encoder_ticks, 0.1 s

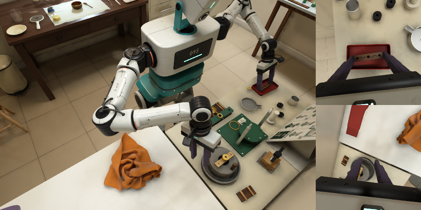R joints 89 47 -73 106 -97 98 132, 500 -214 202, 24 1 -97, -94 -26 -24, 44. L joints 87 118 -111 123 -107 48 13, 297 515 20, 38 2 -93, 6 -100 0, 102. Torso joints 303. Base. Camera 665 -513 923, -51 33 -79, 53 85 1
3063,2586,1217,3258,939,3161,3548,44,3036,3395,789,3449,831,2592,2193,102,303,0,0,2048

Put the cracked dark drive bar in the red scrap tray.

3063,2586,1217,3257,939,3161,3548,44,3036,3394,788,3448,834,2592,2192,114,303,0,0,2048
